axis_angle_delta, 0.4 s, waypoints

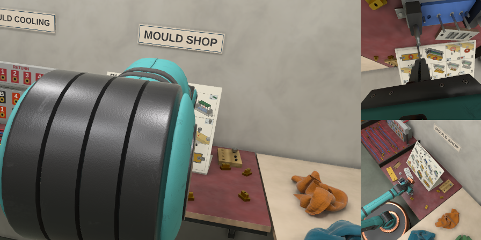R 427 165 139, 62 32 -71, -47 88 -1, 3. Base. Camera -396 -253 444, 87 42 -24, 46 -88 11

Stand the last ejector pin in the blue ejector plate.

position: -4.3 2.4 -4.0; rotation: 0.03 0.00 -1.00 8.8; gripper: 0.0
base: 0.0 0.0 0.0
